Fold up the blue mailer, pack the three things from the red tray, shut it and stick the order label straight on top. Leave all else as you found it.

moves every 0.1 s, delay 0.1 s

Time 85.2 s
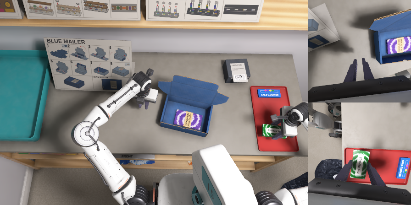C567 R648810344501600500517500599058e683750277 L492803374500600500597500475020e444727317

R472498503500526500500e493489515
R472498503500526501500e492488515
R471497504501526501500
R471498504501526500500
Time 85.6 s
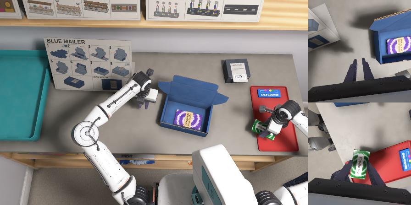C567 R636809345500600500553500585058e680745284 L492803374500600500597500475020e444727317

R471498503500525500500
R471497503500525501500
R472497503500526501500
R472498503500526500500e486488517
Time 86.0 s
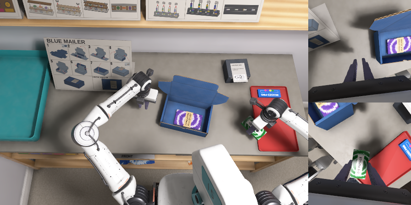C567 R623808347500600500581500558058e676741292 L492803374500600500597500475020e444727317

R472498504500526500500e485487517
R471497504500526501500e484488517
R471497503500526501500
R472497503500526500500
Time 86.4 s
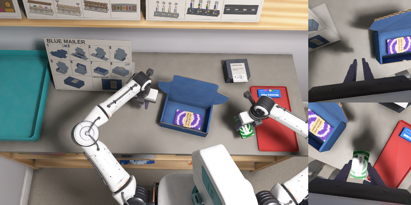C567 R611807349500600500597500523058e669736300 L492803374500600500597500475020e444727317

R472497503500526500500
R471498504501526500500
R473498503501524501500e481489512
R484498501500515501500
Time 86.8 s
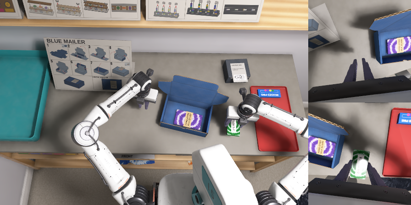C567 R599806351501600500599499484058e661732308 L492803374500600500597500475020e444727317

R495499501
hold
R500500500500500500500
hold
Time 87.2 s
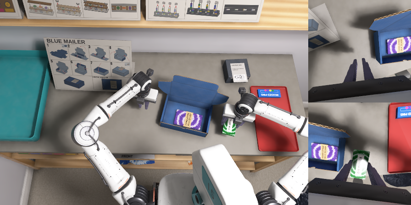C567 R596806352500600500597500475058e658730310 L493803374500600500597500475020e444727317

hold
R481501505
R462501511
R454501513
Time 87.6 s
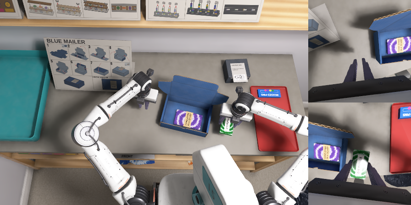C567 R588806354500600499597499475058e651729315 L493803374500600500597500475020e444727317

R454501513e460497521
R454501513e459498518
R454502513e458501517
R454502513e458503515
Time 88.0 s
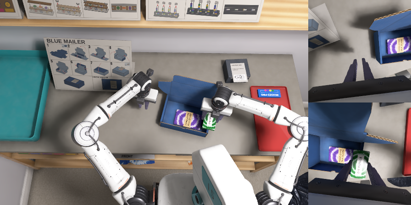C567 R571807359501600499597499475058e637729322 L493803374500600500597500475020e444727317

R455501513e457504512
R455501513e456506509
R456503513e457508507
R465513510e465512506
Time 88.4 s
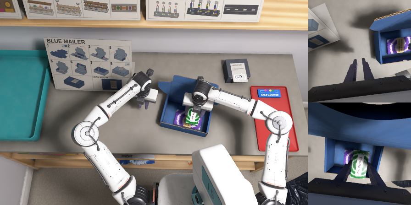C567 R551807366501600499597499475058e618731329 L492803374500600500597500475020e444727317

R476524507e476515505
R488533504e488517505
R496535502
R501528500
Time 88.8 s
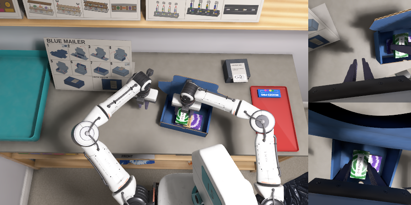C567 R542819369500600499597499475058e606737332 L492803374500600500597500475020e444727317

R501518500500500500515
R501508500
R500502500
hold
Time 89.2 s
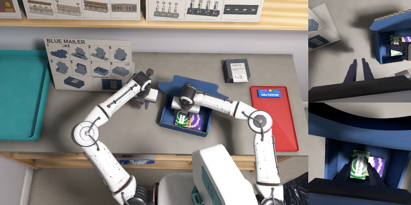C567 R542825368500600500597500475058e606742333 L492803374500600500597500475020e443727317

hold
hold
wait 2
R500478499
R501458497500501500500
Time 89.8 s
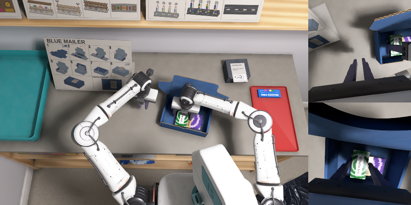C567 R542825368500600499597499475073e606742333 L492803374500600500597500475020e443727317

R510455493501503500500e514472492
R522465490500506500500e525474491
R535479488500510500500e537480491
R544493486500513501500e546487490
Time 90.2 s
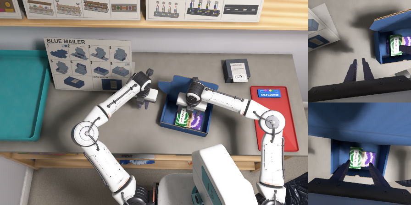C567 R548807365500600501595500468073e612731330 L492803374500600500597500475020e443727317

R549500485500514501500e549490487
R550501485500514500500
R549500485500514500500
R549500485500514500500
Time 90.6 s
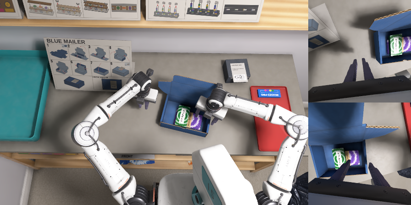C567 R569806358499600502586502449073e633726323 L492803374500600500597500475020e443727317

R550500488500515500500
R550500491500515500500e540500475
R551501497499514500500e535502475
R550501505499514499500
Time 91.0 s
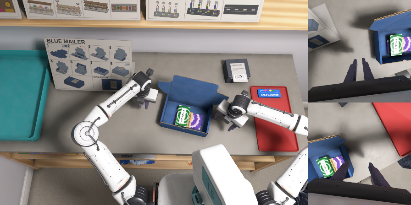C567 R590806352498600503573504432073e652726312 L493803374500600500597500475020e443727317

R548502514500513499500
R546503522501512500500
R543505527500514500500
R541506531500515500500e505506498
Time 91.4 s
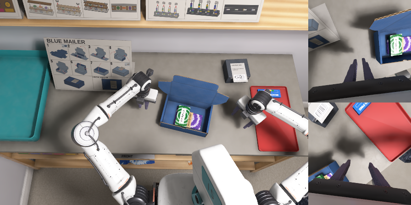C567 R612807359498600504558504419073e664730303 L492803374500600500597500475020e443727317

R538506534501515500500
R537506535501515500500
R537507535501514499500
R536507535502514499500
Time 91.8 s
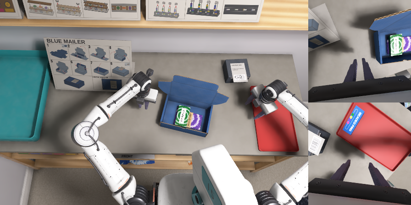C567 R629810373498600504538504408073e665734304 L492803374500600500597500475020e443727317

R536507536502514500500
R536507536501514500500
R536507536501514500500e484509518
R535506535502513500500e481510521
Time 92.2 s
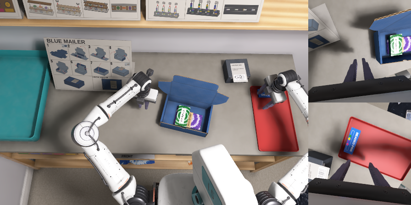C567 R645813387499600505517505402073e662738310 L493803374500600500597500475020e443727317

R532505532502512499500
R528505528501510499500
R522504524501508500500
R511503514501505500500
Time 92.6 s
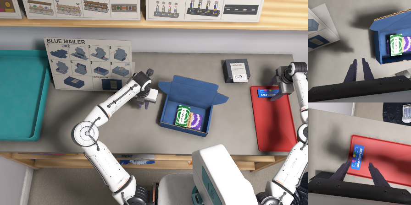C567 R660816399500600505500505400073e653745320 L492803374500600500597500475020e443727317

R503501505
hold
R500499501501500499500
hold
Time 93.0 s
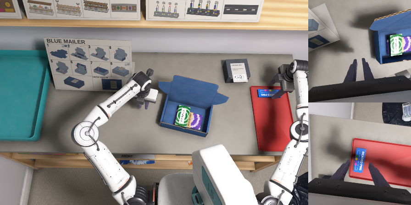C567 R662816402500600506497506400073e648748324 L492803374500600500597500475020e443727317

R500500500
hold
R500503500500500500494
R499513499
R499524499500500500490
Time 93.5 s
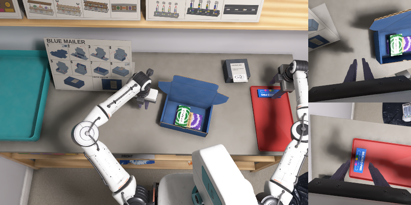C567 R662816402501600507497507400073e648748323 L492803374500600500597500475020e443727317

R499529499
R498527498
R499515499
hold
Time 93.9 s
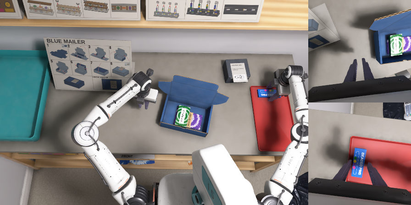C567 R661828401501600507497507400063e651752322 L492803374500600500597500475020e443727317

R501500500
R500501500500500500460
R501500500500500500460
R500500500500500500460
R500500500500500500460
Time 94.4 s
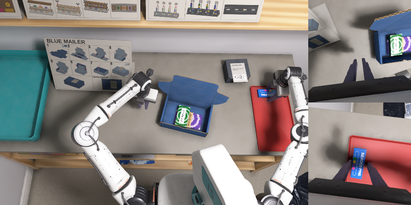C567 R661829401500600507497507400059e651753322 L492803374500600500597500475020e443727317

R500500500500500500490
R500500500500500500490
R500500500500500500490
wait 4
R500479500
R498459498500499500500e500477497
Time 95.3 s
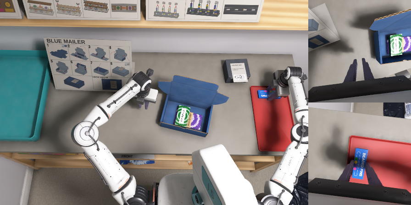C567 R661828401500600506497506400044e651753322 L492803374500600500597500475020e443727317

R490456491500495500500
R481467482499489500500
R473480474499482500500
R467489468498478500500
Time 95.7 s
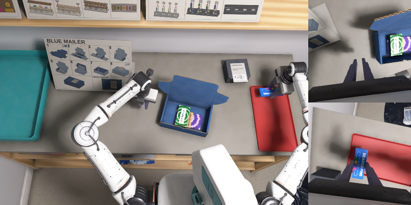C567 R655811396500600507509507401044e654742318 L492803374500600500597500475020e443727317

R464494465498476499500e518486478
R463496464498476499500e514488482
R463496464498476500500e511492485
R464496465498477500500e508494488
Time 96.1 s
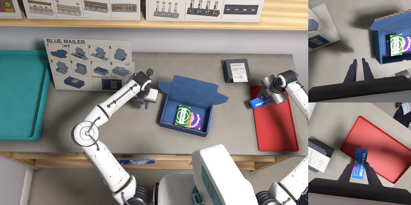C567 R637808380500600505547505412044e664735306 L492803374500600500597500475020e443727317

R463496465498476500500e505495492
R463495466498476500500e503495494
R464496467497475500500e500495498
R464497469497475500500e497495501
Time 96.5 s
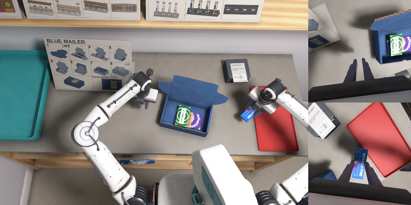C567 R623807367500600504572503431044e665733303 L492803374500600500597500475020e443727317

R461498471498477500500e493495505
R459498473499479500500e489494508
R457498476499478499500e482491513
R458499480498479499500e480492515
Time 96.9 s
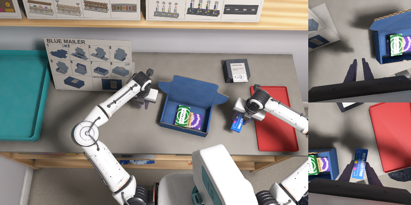C567 R606806355500600501592501460044e663730305 L492803374500600500597500475020e444727317

R473500488498487500500
R491500496
hold
R500500501500500501500
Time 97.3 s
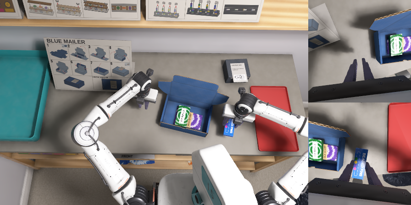C567 R596806351501600500597499475044e657728309 L493803374500600500597500475020e444727317

hold
R497500501
R481500506
R462501511
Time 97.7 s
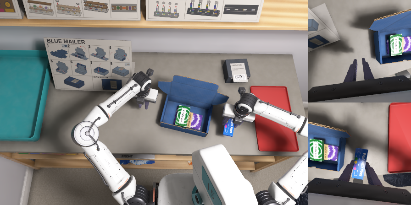C567 R595806352500600500597500475044e657729310 L493803374500600500597500475020e443727317

R452502514e458495525
R451502514e457496522
R453502515e457499519
R454504514
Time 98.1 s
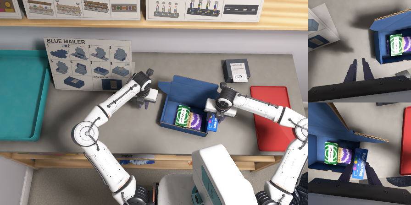C567 R575806358501600499597499475044e640727320 L492803374500600500597500475020e444727317

R461512512
R472522508
R486533505
R496537502
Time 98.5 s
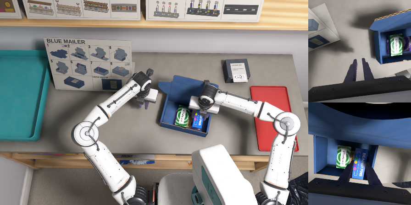C567 R560816363500600499597499475044e624733329 L492803374500600500597500475020e444727317

R500529500e499510504
R501518500501500500514
R500508500
hold
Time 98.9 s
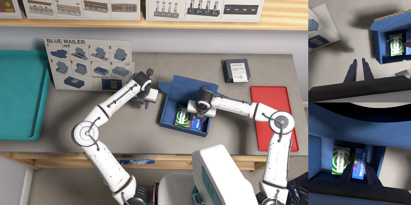C567 R560825363500600500597500475044e623736330 L492803374500600500597500475020e444727317

hold
hold
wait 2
R500479500
R502459500 L501496501
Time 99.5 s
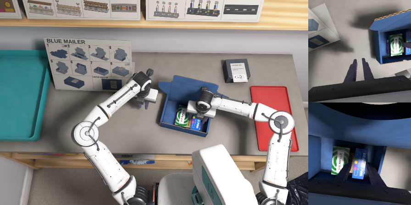C567 R560825363500600500597500475058e623736330 L492803374500600500597500475020e443727317

R508454498500501501500 L505478503503500500500
R516460496500501503500e522481487 L510459507505500499500
R527470493501501505500 L513450509506500499500
R537479490501501507500 L516450510507500499500
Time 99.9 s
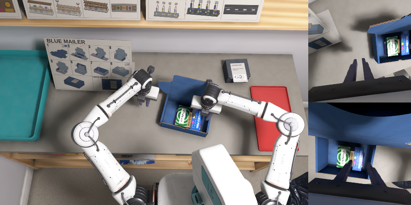C567 R563807363498600501597502474058e629728325 L495794375501600504597500475020e444724316

R542484489501501507500 L522453511507500498500e516481498
R542484490501501507495 L528457512507500498493e522480500
R541483495501502508500 L534463513507500499500
R539481503501502508471e539508472 L540468514507500499489
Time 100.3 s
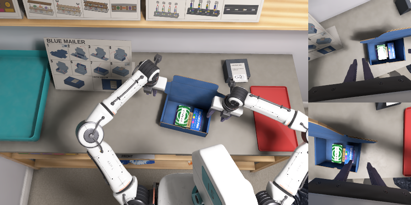C567 R580799358487599504595513473058e651728314 L504773380504599514597500475020e451716315

R532478516501502508500e525506481 L544474515507500498500
R525476528501502508476e512506492 L545477515507500498487
R521476535501501508500e502504500 L546479515507500498500
R517479535501501507492 L546480514507500498495
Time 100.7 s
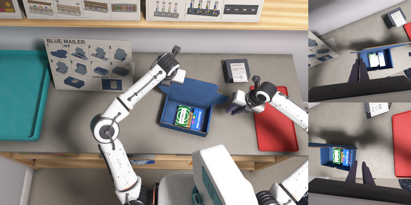C567 R594789363475596507592526470008e663731305 L523761385506597524597500475004e465710318

R506491528501501505500 L540486513507500499500
R497503518 L532494510505500499500
R495506509501501501500 L518499506503500499500
hold
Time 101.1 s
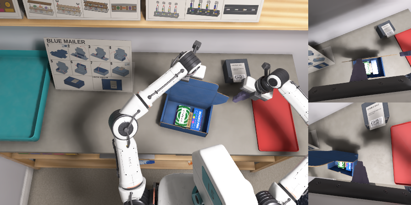C567 R598785375467594508589534470000e661733308 L540755390508595532597501475000e480709321

hold
L500500500
hold
L500506500
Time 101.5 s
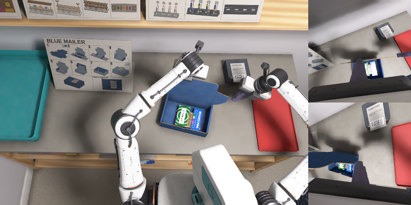C567 R598785376467594509589535469000e661733308 L542755390508594533597500475000e480709321

L500511499e495500500
L500511499e495499499
L499507497e495499498
L499504494e493500497
